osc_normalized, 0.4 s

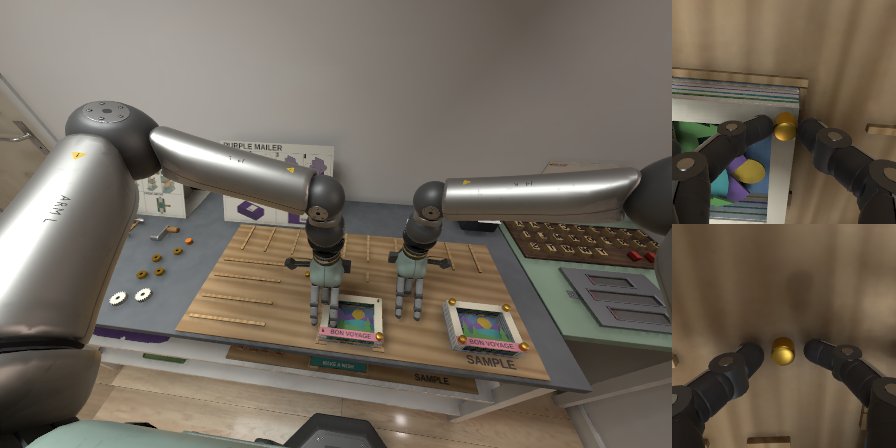R 516 -143 27, 1 -1 -100, -100 -1 -1, 25, tips 0 -22 145, 23 103 129, 0 21 146, -23 101 131. L 439 64 70, -2 0 -100, 100 -1 -2, 15, tips 0 18 145, 23 -78 145, 0 -14 147, -23 -78 145. Base. Camera 138 9 603, 72 8 -69, 11 -99 0

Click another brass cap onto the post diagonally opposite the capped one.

[0.000, 0.000, 0.000, 0.000, 0.000, 0.000, 0.60, 0.000, 0.000, 0.000, 0.000, 0.000, 0.000, 0.000, 0.000, 0.000, 0.000, 0.000, 0.000, -0.002, 0.001, 0.084, 0.000, 0.000, 0.000, 0.68, 0.000, 0.010, 0.000, 0.000, -0.038, -0.019, 0.000, -0.023, 0.000, 0.000, -0.033, -0.019, 0.000, 0.000, 0.000]
